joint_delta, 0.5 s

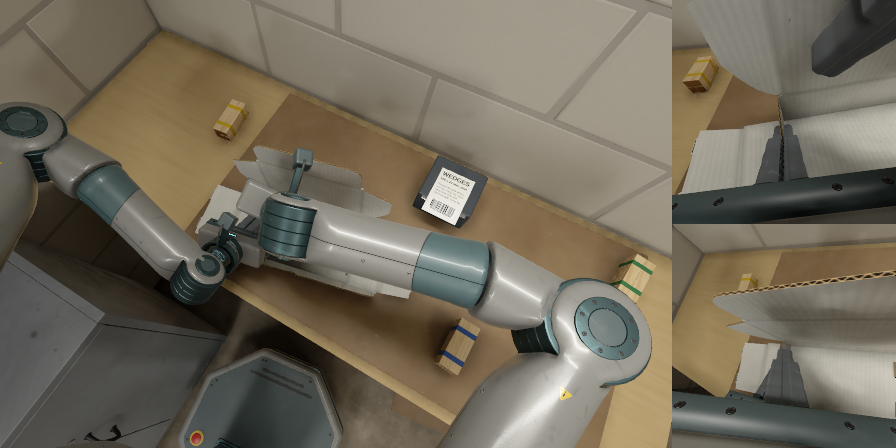R joints 90 26 -90 122 -119 67 -77, 574 50 159, 40 44 -81, 7 -89 -45, 0. L joints 83 26 -115 132 -159 97 -63, 579 99 36, 77 4 -64, 5 -100 0, 2. Torso joints 755. Base. Camera 354 -176 764, 33 15 -93, 37 -93 -1

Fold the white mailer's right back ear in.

R519456497402476504463500 L497502496496495489499501 B500500500
